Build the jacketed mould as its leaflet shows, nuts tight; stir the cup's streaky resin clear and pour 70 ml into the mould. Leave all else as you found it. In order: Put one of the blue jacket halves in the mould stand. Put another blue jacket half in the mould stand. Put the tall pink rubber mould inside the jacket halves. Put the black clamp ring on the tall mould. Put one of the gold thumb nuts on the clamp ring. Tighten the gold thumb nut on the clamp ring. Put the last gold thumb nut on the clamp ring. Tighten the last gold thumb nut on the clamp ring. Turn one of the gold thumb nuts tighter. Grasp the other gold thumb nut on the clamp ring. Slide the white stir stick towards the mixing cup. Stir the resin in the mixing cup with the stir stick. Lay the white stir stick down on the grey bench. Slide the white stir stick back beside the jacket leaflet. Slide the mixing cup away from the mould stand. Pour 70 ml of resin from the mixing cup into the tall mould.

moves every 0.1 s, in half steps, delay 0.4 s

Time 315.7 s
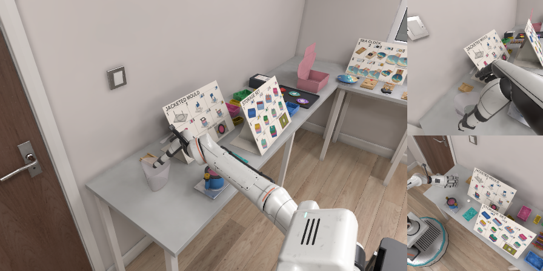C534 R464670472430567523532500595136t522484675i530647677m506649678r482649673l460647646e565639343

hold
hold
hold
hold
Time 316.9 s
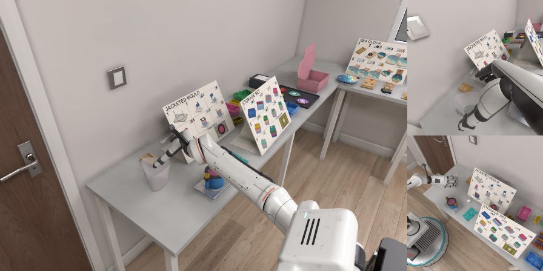C534 R464670472430567523532500595136t522484675i530647677m506649678r482649673l460647646e565639343

hold
hold
hold
hold
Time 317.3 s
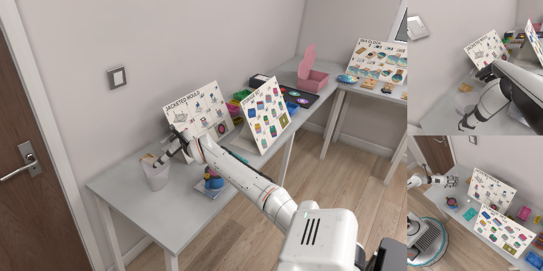C534 R464670472430567523532500595136t522484675i530647677m506649678r482649673l460647646e565639343

hold
hold
hold
hold
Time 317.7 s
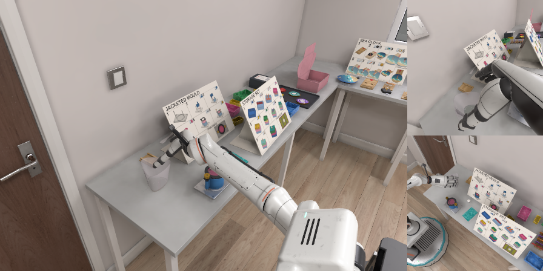C534 R464670472430567523532500595136t522484675i530647677m506649678r482649673l460647646e565639343

hold
hold
hold
hold
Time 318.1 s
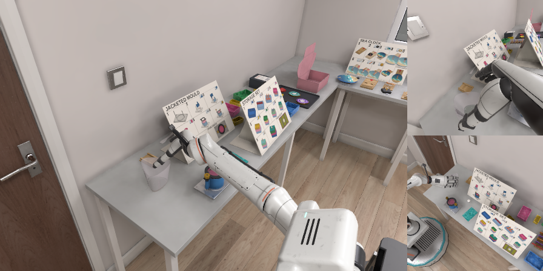C534 R464670472430567523532500595136t522484675i530647677m506649678r482649673l460647646e565639343

hold
hold
hold
hold
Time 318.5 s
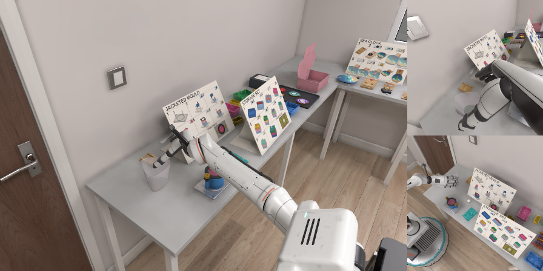C534 R464670472430567523532500595136t522484675i530647677m506649678r482649673l460647646e565639343

hold
hold
hold
hold
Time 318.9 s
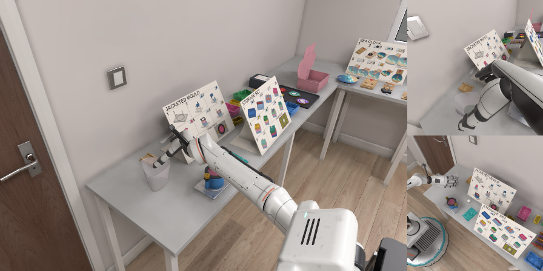C534 R464670472430567523532500595136t522484675i530647677m506649678r482649673l460647646e565639343

hold
hold
hold
hold
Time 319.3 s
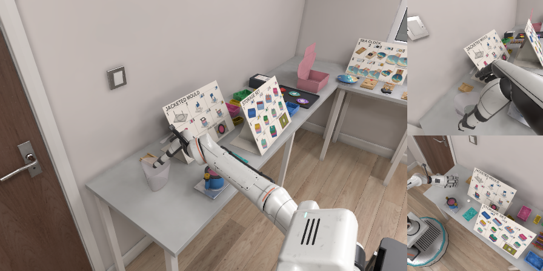C534 R464670472430567523532500595136t522484675i530647677m506649678r482649673l460647646e565639343

hold
hold
hold
hold
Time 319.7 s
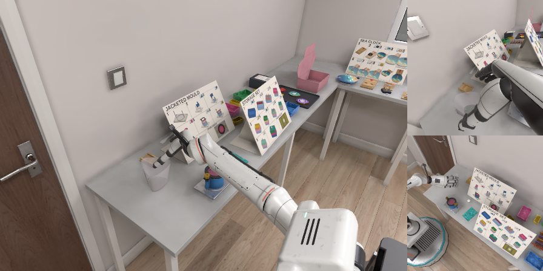C534 R464670472430567523532500595136t522484675i530647677m506649678r482649673l460647646e565639343

hold
hold
hold
hold
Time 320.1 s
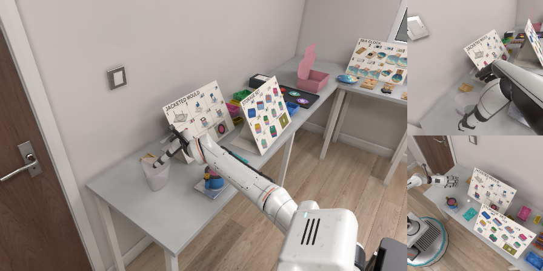C534 R464670472430567523532500595136t522484675i530647677m506649678r482649673l460647646e565639343

hold
hold
hold
hold
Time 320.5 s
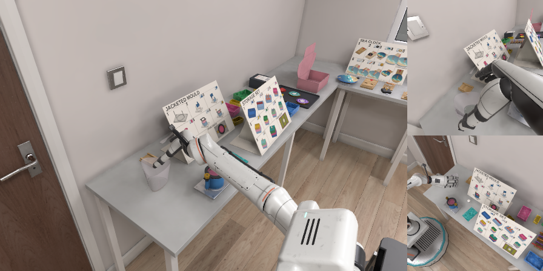C534 R464670472430567523532500595136t522484675i530647677m506649678r482649673l460647646e565639343

hold
hold
hold
hold
